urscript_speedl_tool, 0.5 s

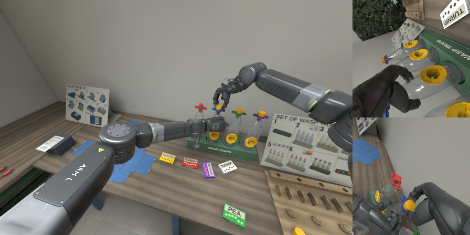R 226 338 553, 0 100 -1, -39 1 92, 22, tips 14 29 124, 24 67 125, 6 67 125, -10 40 62, -21 40 56. L 225 442 547, 25 38 89, -96 0 27, 53, tips 15 -12 124, 23 -81 125, 6 -79 125, -10 -43 56, -22 -42 51. Base. Head 0 36. Camera 646, 0 59 80, 100 0 0

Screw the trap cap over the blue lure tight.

speedl(in_tool([0.002, 0.001, 0.001, -0.01, 0.01, 1.78]), a=5) # right
rq_move(236) # right
set_thumb([0.002, 0.002, 0.000]) # right
set_index([0.000, 0.000, 0.000]) # right
set_middle([0.000, 0.000, 0.000]) # right
set_ring([0.000, 0.002, -0.006]) # right
set_little([-0.001, 0.000, -0.006]) # right
speedl(in_tool([0.000, 0.001, 0.000, 0.00, 0.00, 0.00]), a=5) # left
rq_move(154) # left
set_thumb([0.000, 0.000, 0.000]) # left
set_index([0.000, 0.000, 0.000]) # left
set_middle([0.000, 0.000, 0.000]) # left
set_ring([0.000, 0.000, 0.000]) # left
set_little([0.000, 0.000, 0.000]) # left
set_base([0.000, 0.000, 0.000])
set_head([0.00, 0.00])
